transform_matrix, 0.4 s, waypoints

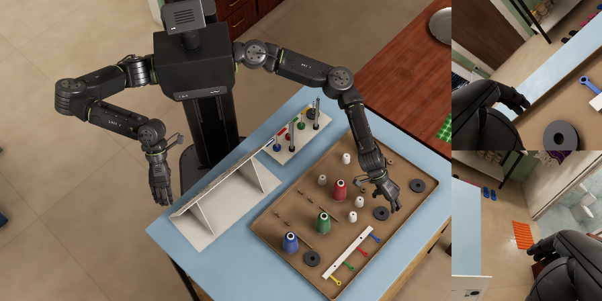R 535 -118 378, 0 0 -100, 100 0 0, 81, tips 13 -10 103, 18 89 104, 3 90 105, -11 90 102, -24 88 86. L 547 596 83, -1 -1 -100, -77 -64 1, 69, tips 13 1 104, 20 -80 106, 6 -80 106, -8 -34 55, -18 -33 50. Base. Camera 1306 134 1763, -54 -4 -84, 10 99 -11
right matrix: 0.002 1.000 -0.001 0.535 1.000 -0.002 -0.002 -0.118 -0.002 -0.001 -1.000 0.378; gripper: 0.081; thumb: 0.013 -0.010 0.103; index: 0.018 0.089 0.104; middle: 0.003 0.090 0.105; ring: -0.011 0.090 0.102; little: -0.024 0.088 0.086
left matrix: 0.643 -0.766 -0.008 0.547 -0.766 -0.643 -0.005 0.596 -0.001 0.010 -1.000 0.083; gripper: 0.069; thumb: 0.013 0.001 0.104; index: 0.020 -0.080 0.106; middle: 0.006 -0.080 0.106; ring: -0.008 -0.034 0.055; little: -0.018 -0.033 0.050
base: 0.000 0.000 0.000

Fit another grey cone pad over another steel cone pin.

right matrix: 0.002 1.000 -0.001 0.534 1.000 -0.002 0.000 -0.118 0.000 -0.001 -1.000 0.379
left matrix: 0.635 -0.772 0.000 0.554 -0.772 -0.635 0.003 0.596 -0.003 -0.002 -1.000 0.016; thumb: 0.012 0.001 0.104; middle: 0.006 -0.080 0.105
